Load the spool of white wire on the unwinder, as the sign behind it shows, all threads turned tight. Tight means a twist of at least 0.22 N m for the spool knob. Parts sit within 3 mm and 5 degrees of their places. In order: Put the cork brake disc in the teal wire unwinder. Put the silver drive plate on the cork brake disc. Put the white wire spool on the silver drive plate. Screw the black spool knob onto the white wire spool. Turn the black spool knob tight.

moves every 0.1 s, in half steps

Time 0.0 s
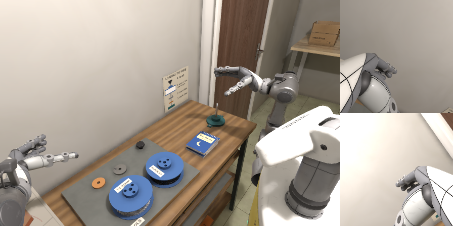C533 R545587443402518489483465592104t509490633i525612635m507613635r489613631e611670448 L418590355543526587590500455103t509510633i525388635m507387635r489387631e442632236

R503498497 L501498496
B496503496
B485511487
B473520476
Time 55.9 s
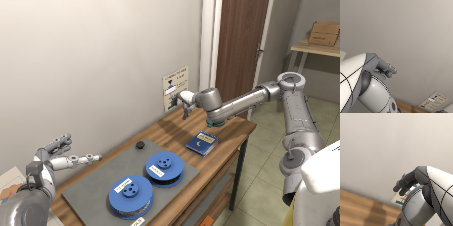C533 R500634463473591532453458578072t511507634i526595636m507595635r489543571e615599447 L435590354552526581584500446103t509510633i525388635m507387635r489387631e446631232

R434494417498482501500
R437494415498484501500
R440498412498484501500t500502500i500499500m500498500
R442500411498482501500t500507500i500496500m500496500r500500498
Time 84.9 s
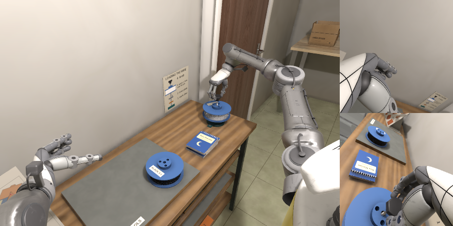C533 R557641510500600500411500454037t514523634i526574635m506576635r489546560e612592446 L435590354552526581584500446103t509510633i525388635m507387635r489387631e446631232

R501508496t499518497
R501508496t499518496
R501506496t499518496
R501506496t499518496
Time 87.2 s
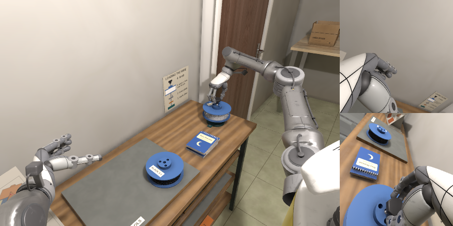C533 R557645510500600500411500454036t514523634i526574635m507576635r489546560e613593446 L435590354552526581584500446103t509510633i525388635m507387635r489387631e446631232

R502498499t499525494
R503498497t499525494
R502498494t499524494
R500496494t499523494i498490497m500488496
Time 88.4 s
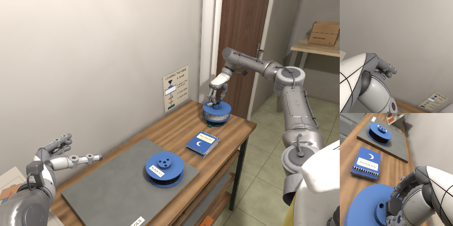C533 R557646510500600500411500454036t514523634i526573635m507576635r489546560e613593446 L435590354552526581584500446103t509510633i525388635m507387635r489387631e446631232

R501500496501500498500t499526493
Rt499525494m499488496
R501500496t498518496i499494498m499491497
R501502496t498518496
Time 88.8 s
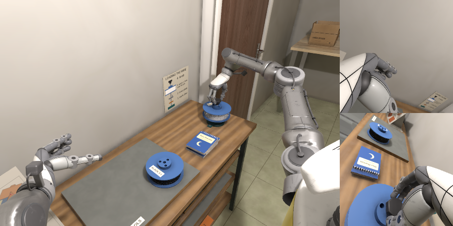C533 R557647510501600500411501454036t514523634i526573635m507576635r489546560e613593446 L435590354552526581584500446103t509510633i525388635m507387635r489387631e446631232

R501502498501500498500t498518496
R501500498t499521495i499493498
R501502498t499522494i499492498m500490497
R501504498499500502500t499525494i499491498m500489497
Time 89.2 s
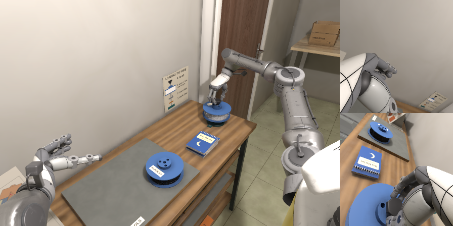C533 R557647510502600500411502454036t514522634i526573635m507575635r489546560e613593446 L435590354552526581584500446103t509510633i525388635m507387635r489387631e446631232

Rt499526493i499490498m500488496
R503504497499502502500t499526493
Rt499526493
Rt499526493
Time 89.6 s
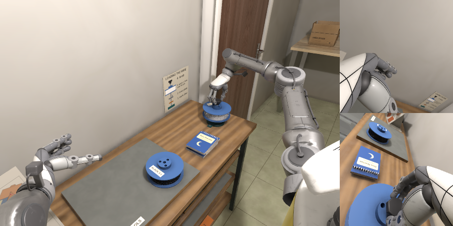C533 R557647510500600500411500455036t514523634i526573635m507575635r489546560e613593446 L435590354552526581584500446103t509510633i525388635m507387635r489387631e446631232

R501502498502500501500t499526493
Rt499526493
R501498498500500500500t499526493
Rt499526493
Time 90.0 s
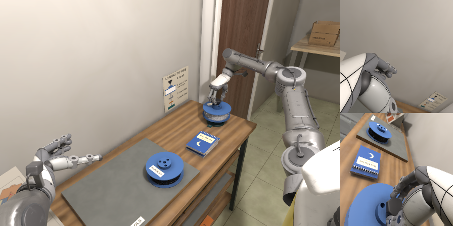C533 R557647510500600500411500455036t514523634i527573635m507576635r489546560e614593446 L435590354552526581584500446103t509510633i525388635m507387635r489387631e446631232

Rt499526493i498490497
R501498496t499526493
Rt499526493
R501498498500502500500t499525493
R501498498500520500500t499522495i498492498m499490497
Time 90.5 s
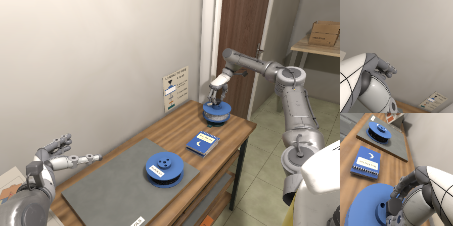C533 R557647510500600500410500456036t514523634i526573635m507576635r489546560e614593446 L435590354552526581584500446103t509510633i525388635m507387635r489387631e446631232

R501500498500542500500t499524494i498491498m499489497
R501500498500568500500t499524494
R502500499500590500500t499524494
R502500499502594501500t499523494
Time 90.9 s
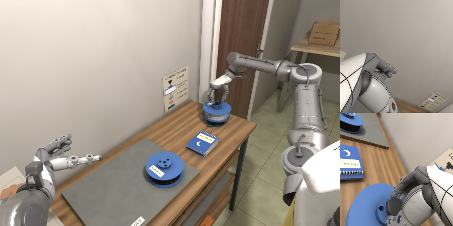C533 R557647510501600499400501501036t514523634i526574635m507576635r489546560e627587439 L435590354552526581584500446103t509510633i525388635m507387635r489387631e446631232

R502502499502588501500t499523494
R502502499502580501500t499522494
R502502499502572501500t499522494
R502502499500566500500t499522494
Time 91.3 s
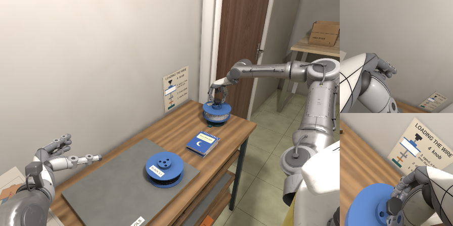C533 R557647510500600500418500558036t514523634i526574635m507576635r489546560e636581432 L435590354552526581584500446103t509510633i525388635m507387635r489387631e446631232

R502502499500566500500t499522494
R502502499500570500500t499522494e498496499
R503502497501576498500t499522494
R503502497501588498500t499522494
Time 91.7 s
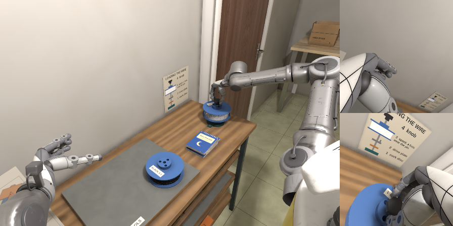C533 R557647510500600499457500590036t514524634i526574635m507577635r489546560e636579431 L435590354552526581584500446103t509510633i525388635m507387635r489387631e446631232

R504502499501598498500t498521495
R504502499501604498500t498521495
R505502497501606498500t498521495
R505502497501606498500t498521495
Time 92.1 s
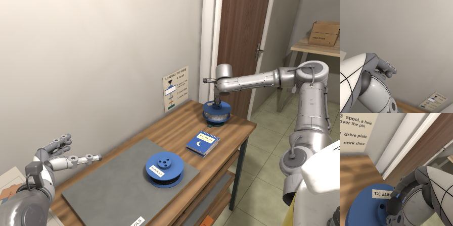C533 R557647511499600500530500595036t514524634i526574635m507577635r489546560e627587439 L435590354552526581584500446103t509510633i525388635m507387635r489387631e446631232

R505502497499604498500t498521494
R505502495499604498500t498522494
R505502495499600498500t498522494e406554538
R504502495497584497500t498522494e415516521
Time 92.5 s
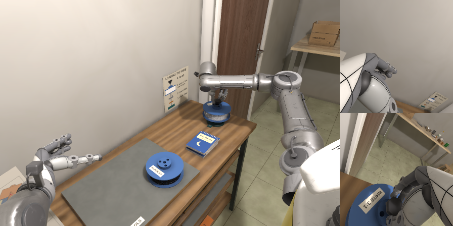C533 R557647511499600501587500549036t514523634i526574635m507576635r489546560e610599448 L435590354552526581584500446103t509510633i525388635m507387635r489387631e446631232

R502502492497566497500t498523495e427482508
R502502492498562499500t498523495e429462502
R504502493498570499500t498522495e420456498
R504502493499576498500t499517496i499493498m500492498e412464496
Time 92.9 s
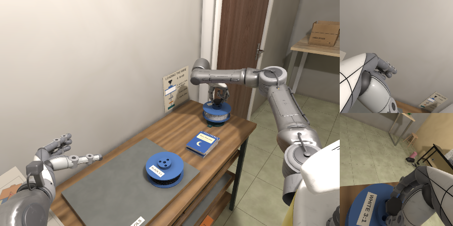C533 R558648511499600500600501501036t514523634i526573635m507576635r489546560e596592449 L435590354552526581584500446103t509510633i525388635m507387635r489387631e446631232

R502500492499568498500t499506499i499498500m500497500e416474495
R502500492500550500500t500500499i500501500m500501500e433480495
R500498494500510500500t500499500e467480493
R499498496500466500500i500501500m500501500e509478492
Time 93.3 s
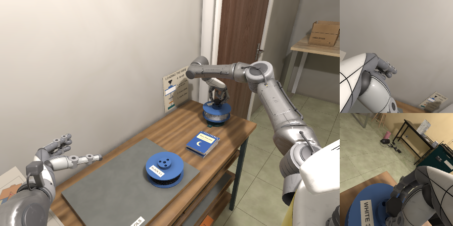C533 R558648511500600500595500468040t514521633i527575635m507577635r489546560e585586448 L435590354552526581584500446103t509510633i525388635m507387635r489387631e446631232

R501498496500428500500i500501500m500501500
R501498496500406500500t500498500i500502500m500503500
R501496496500396500500t499494500i499509500m500507500r500499503
R501496498500392500500r500499506
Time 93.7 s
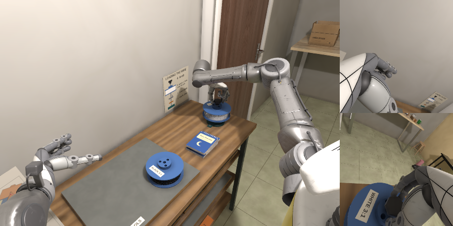C533 R557648510501600499595500531046t513518634i526579635m507581635r489546561e601584446 L435590354552526581584500446103t509510633i525388635m507387635r489387631e446631232

R501496498501392502500t500498500r500499507
R499496498501394502500t500501500i500501500r500499506
R501496496499394502500r500499505
R501496496499394502500r500499504
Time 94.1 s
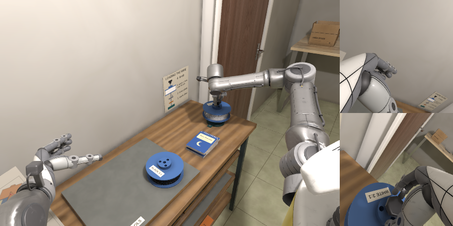C533 R557648510501600499544500590052t513516634i526585635m507584635r489544569e623588441 L435590354552526581584500446103t509510633i525388635m507387635r489387631e446631232

R501498496501394502500
R501496496501394502500
R502496499499398502500e555524474
R504496499499402502500
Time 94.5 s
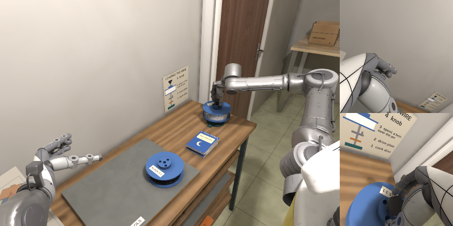C533 R557648510502600500477501597052t513517634i526584635m507584635r489544571e639593435 L435590354552526581584500446103t509510633i525388635m507387635r489387631e446631232

R502496499499410504500
R502496499499418504500
R502496499499422502500
R502494501499424502500
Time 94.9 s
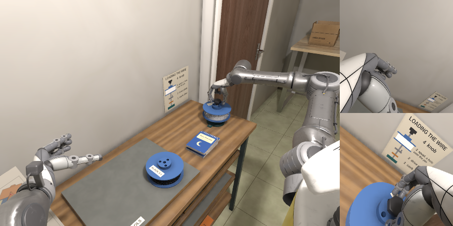C533 R557648510501600500418501557052t513517634i526584635m507584635r489544571e640594434 L435590354552526581584500446103t509510633i525388635m507387635r489387631e446631232

R502496499499424502500
R502496499499422502500
R503496497498418499500
R503492497498416499500t500502500i500498500m500499500
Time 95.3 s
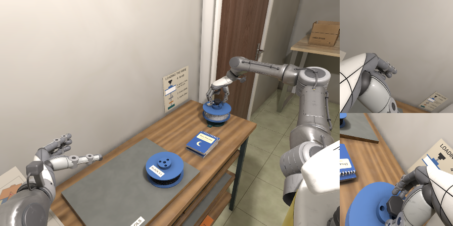C533 R557648510500600500400500501052t513517634i526584635m507584635r489544571e629590439 L435590354552526581584500446103t509510633i525388635m507387635r489387631e446631232

R501492498500428500500t501505500i500495500m500495500
R497494497499444502500t501508500i500492500m500492500
R499496496498468499500t502510500i500490500m500490500
Rt500499500i500495500m500495500
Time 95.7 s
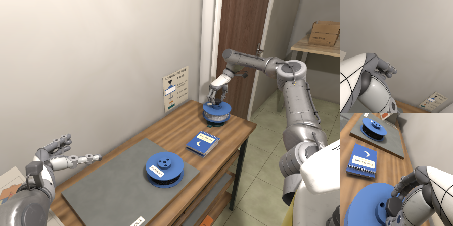C533 R557648510499600501408500461040t514521634i526576636m507577635r489544571e613586444 L435590354552526581584500446103t509510633i525388635m507387635r489387631e446631232

Rt500499500m500499500
Rt501509499i499496499m500496499r500500499
R503498497500504500500t502519496i499493498m500493497r500500497
R503498497500522500500t502525494i499490497m500490496
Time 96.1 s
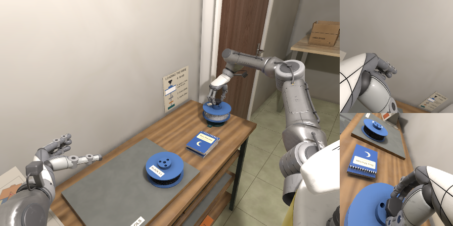C533 R557648510500600500408500461038t514522634i526575635m507576635r489544570e612586444 L435590354552526581584500446103t509510633i525388635m507387635r489387631e446631232

R501496496500544500500t502524494m499490496r500500497
R501496496500566500500t502523494i498488497m499488496r500500497
R501498496500582500500t502523494r500500497
R501498496502586501500t502523494r500500497
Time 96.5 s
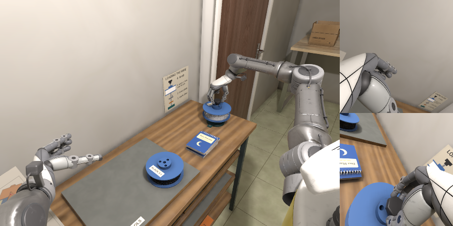C533 R557648510501600500400501505037t514523634i526575635m506576635r489544566e629590439 L435590354552526581584500446103t509510633i525388635m507387635r489387631e446631232

R501496496502582501500t502523494r500501497
R501496496501580502500t502523494r500501497
R501496496501578502500t502523494r500501497
R501496496502576501500t501523494
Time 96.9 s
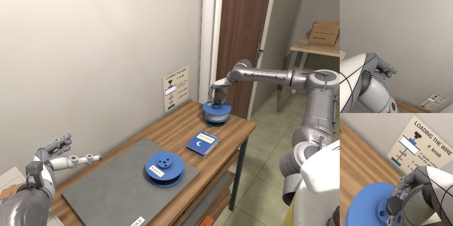C533 R557648510501600499416501554037t514523634i526575635m506576635r489545563e640593434 L435590354552526581584500446103t509510633i525388635m507387635r489387631e446632232

R501496496502578501500t501522494r500501498
R501496496502586501500t501522494
R501496496502596501500t501522494r499501499
R501496498502602501500t501522495m500487496
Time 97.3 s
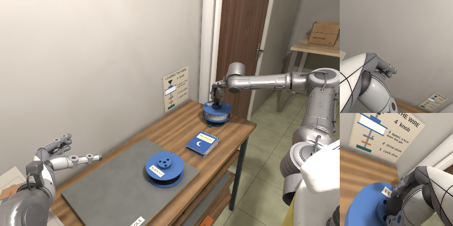C533 R557648510500600500471500596037t514524634i526575635m506577635r489546560e638591434 L435590354552526581584500446103t509510633i525388635m507387635r489387631e446631232

R502496499500606500500t501522495
R502496499501608498500t501522495
R502498499501608498500t501522494
R503496497501608498500t501523494e394486536
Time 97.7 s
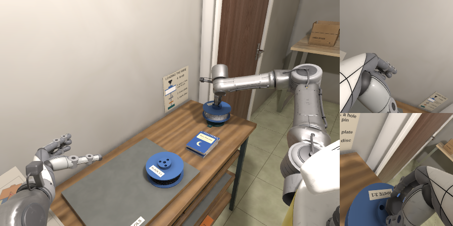C533 R557648511499600500547501588037t514523634i526575635m507576635r488546560e623589441 L435590354552526581584500446103t509510633i525388635m507387635r489387631e446631232

R503496497499608498500t501523494
R505496497499610496500t501523494
R504496495499608496500t501523494
R504496495501608498500t501524494m500489496
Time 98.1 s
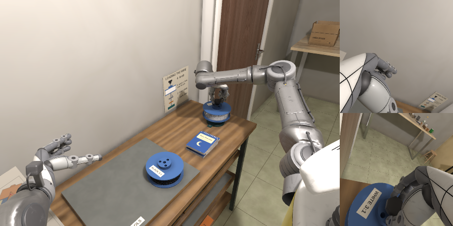C533 R557648511499600500593501537037t514523634i526575635m507576635r488546560e602587447 L435590354552526581584500446103t509510633i525388635m507387635r489387631e446631232

R504498495501604498500t500518496i499491498m500491497
R504496495499584498500t500506499i500497499m500497499e408506503
R502496494499556498500t500499500i500501500m500501500
R502496494500510500500e473494499
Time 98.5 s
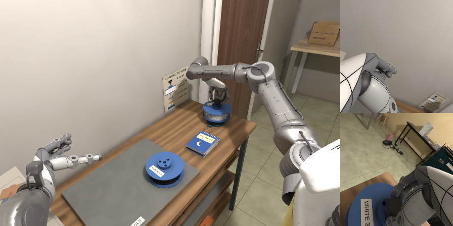C533 R558648511500600499594500466039t514521634i526575635m507577635r488546560e585588448 L435590354552526581584500446103t509510633i525388635m507387635r489387631e446631232

R501496496500464500500i499501500m500501500
R503496497502426501500t500499500i500501500m500501500
R501498498502404501500t500498500i500503500m500503500
R501498498500394500500t499495500i500508500m500507500r500499503
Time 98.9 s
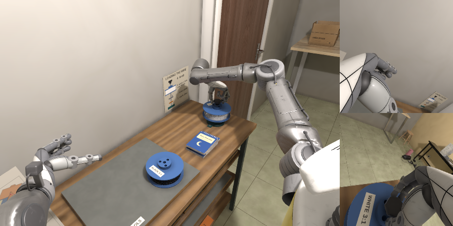C533 R558648510500600500600500502042t513520634i526577635m507578635r488546560e597585447 L435590354552526581584500446103t509510633i525388635m507387635r489387631e446631232

R499498498500392500500r500499506
R499498498502392501500t500498500
R499496496501392502500t500501500r501499506
R499496496499392502500r501499505
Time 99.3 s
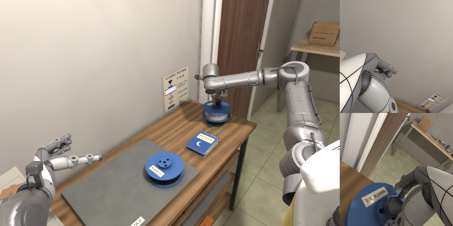C533 R557648511501600500561500579053t513516634i526584635m507584635r489545567e618588443 L435590354552526581584500446103t509510633i525388635m507387635r489387631e446631232

R501496496499392502500r501499504
R501496496501392502500
R501496496501394502500r500499501e574524467
R501496496501396502500
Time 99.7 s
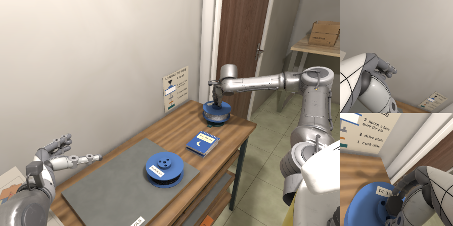C533 R557648510502600500496500600052t513517634i526585635m507584635r490544570e636591436 L435590354552526581584500446103t509510633i525388635m507387635r489387631e446631232

R501496496499400504500
R502496499499410502500
R501496498501418502500
R501496498501422502500e490504507
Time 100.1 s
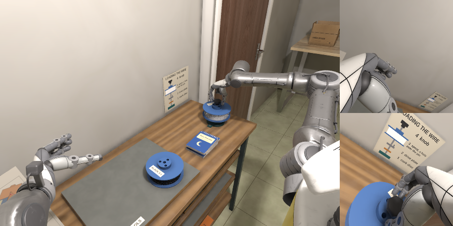C533 R557648510501600500427501568052t513517634i526585635m507584635r489543571e641593433 L435590354552526581584500446103t509510633i525388635m507387635r489387631e446631232

R502496499499424502500
R502494499499422502500
R503496497498420501500
R501496496498416499500
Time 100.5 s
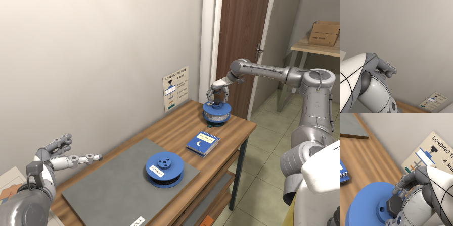C533 R557649510500600500401500517052t513517634i526585635m507585635r489543571e633592438 L435590354552526581584500446103t509510633i525388635m507387635r489387631e446631232

R501494496500416500500t500502500i500498500m500498500
R501492496500428500500t501505500i500495500m500495500
R499494496500444500500t501508500i500492500m500492500
R499496496498470499500t502510500i500490500m500490500
